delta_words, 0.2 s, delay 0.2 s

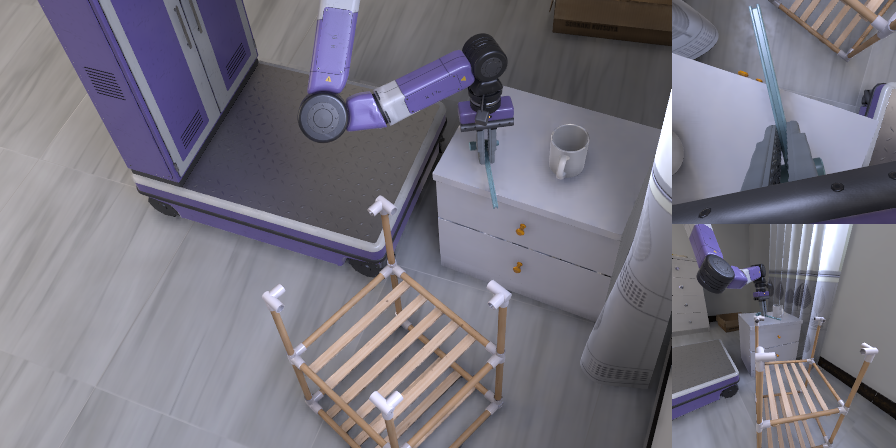R 130 1531 1193, 1 98 -19, -100 0 -6, 10. Camera 2018, -11 82 56, 99 13 0

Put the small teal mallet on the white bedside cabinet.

R right 59 down 3 away 93 ccw 4 close 9
